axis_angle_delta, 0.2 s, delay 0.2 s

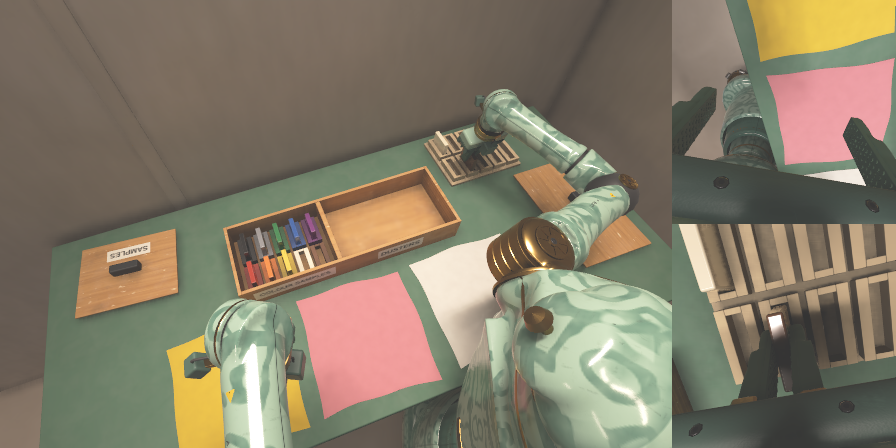R 86 -696 56, 10 -22 -97, -91 -42 1, 12. L 474 -32 256, 0 0 -100, 0 -100 0, 110. Base. Camera 356 78 870, 8 -54 -84, -99 -9 -4

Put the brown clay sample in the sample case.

right position: 0.2 0.1 5.7; gripper: 0.9
left position: 0.0 0.0 0.0
base: 0.0 0.0 0.0
